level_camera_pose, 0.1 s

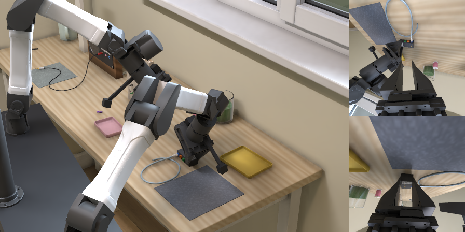R 44 989 1414, -28 82 50, -87 1 -49, 29. L -62 851 1448, 57 82 -1, -45 33 83, 24. Camera 1008, -1 51 86, 100 1 0
R511747603472582550413501451029 L485713612557582499455533583024

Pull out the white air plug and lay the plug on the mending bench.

R511747603472582549413499451019 L485714611557582501454532583025
